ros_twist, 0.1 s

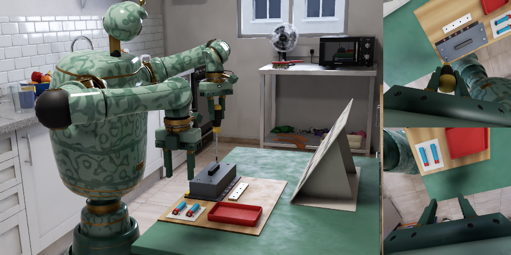R 417 -338 177, 0 1 -100, 99 -11 0, 50. L 413 102 234, 3 -6 -100, -71 -70 2, 29. Base. Camera 768 -1375 568, -28 93 -24, 96 28 -3

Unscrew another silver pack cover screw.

right_twist: {linear: {x: 0.000, y: 0.000, z: 0.000}, angular: {x: 0.00, y: 0.00, z: 0.00}}
right_gripper: {position: 0.050}
left_twist: {linear: {x: 0.005, y: -0.003, z: 0.002}, angular: {x: -0.01, y: -0.05, z: -2.23}}
left_gripper: {position: 0.019}
cmd_vel: {linear: {x: 0.000, y: 0.000}, angular: {z: 0.00}}
